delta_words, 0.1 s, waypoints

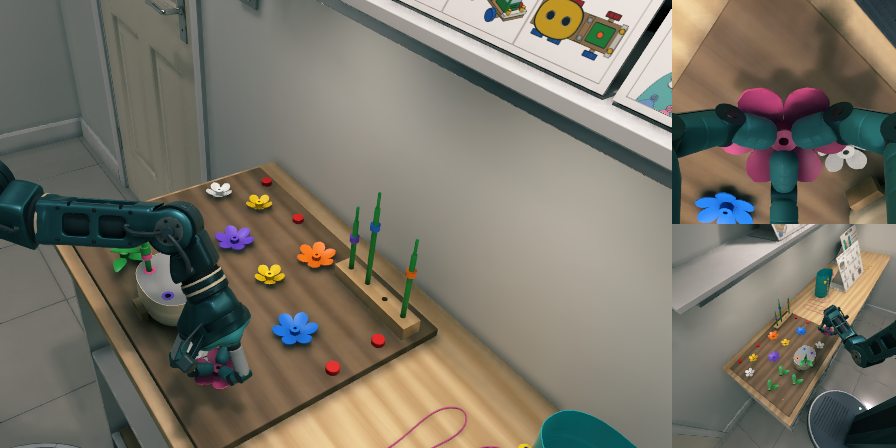R -122 755 614, 1 100 0, -73 1 68, 12, tips 0 -14 136, 13 7 136, -12 7 136. Base. Camera 1634, 4 61 80, 100 -7 0

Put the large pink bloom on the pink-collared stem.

R left 36 up 36 away 53 cw 1 close 12t500508495i488493491m511494491 B500500500
